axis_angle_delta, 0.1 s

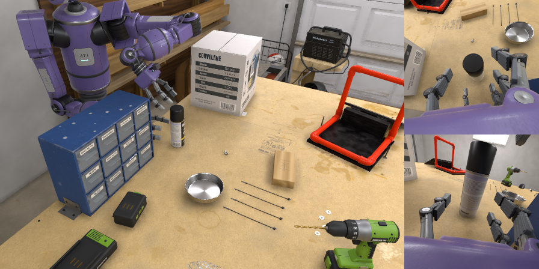R 423 310 85, 53 84 -7, 84 -53 0, 96. L 445 345 240, 37 60 -70, 85 -53 0, 96. Camera 1637 108 895, -78 26 -57, 30 96 3

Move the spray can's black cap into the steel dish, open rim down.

right position: 0.5 0.6 0.0; gripper: 9.2
left position: 0.1 0.2 -0.6; gripper: 9.2
